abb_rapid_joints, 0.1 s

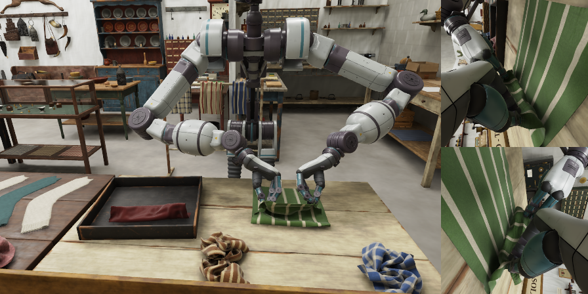R joints 52 37 -73 115 12 -40 -22, 606 61 856, 76 3 -65, -3 100 1, 0, tips 19 48 154, 25 65 155, 6 63 156. L joints 45 68 -65 119 36 -14 -41, 590 215 862, 77 -2 -64, 2 100 -1, 0, tips 20 -48 154, 26 -64 155, 6 -60 154. Torso joints 533. Base. Camera 1499 11 1402, -93 -11 -36, -11 99 -2
T_ROB_R: MoveAbsJ [52.2,36.7,-72.6,114.8,12.5,-39.5,-21.7], vmax, fine, tool0;
T_ROB_R: g_MoveTo 0.0;
T_ROB_R: Set_thumb [18.9,48.1,154.2];
T_ROB_R: Set_index [25.3,65.2,155.3];
T_ROB_R: Set_middle [6.1,63.1,155.5];
T_ROB_L: MoveAbsJ [44.5,67.6,-64.8,118.6,35.8,-14.1,-41.0], vmax, fine, tool0;
T_ROB_L: g_MoveTo 0.0;
T_ROB_L: Set_thumb [20.1,-48.0,153.8];
T_ROB_L: Set_index [25.8,-63.6,154.8];
T_ROB_L: Set_middle [6.0,-59.7,153.6];
Set_torso [532.9];
Set_base [0.0,0.0,0.0];

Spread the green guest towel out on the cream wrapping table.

T_ROB_R: MoveAbsJ [53.9,36.4,-72.7,113.7,14.5,-39.2,-22.3], vmax, fine, tool0;
T_ROB_R: Set_thumb [24.3,76.4,143.1];
T_ROB_R: Set_index [28.2,45.6,147.8];
T_ROB_R: Set_middle [6.8,53.1,150.5];
T_ROB_L: MoveAbsJ [48.6,67.4,-67.2,117.8,39.2,-14.6,-42.6], vmax, fine, tool0;
T_ROB_L: Set_thumb [24.0,-74.7,143.4];
T_ROB_L: Set_index [28.3,-44.7,148.1];
T_ROB_L: Set_middle [6.6,-53.2,150.3];
Set_base [-0.1,-0.1,0.0];
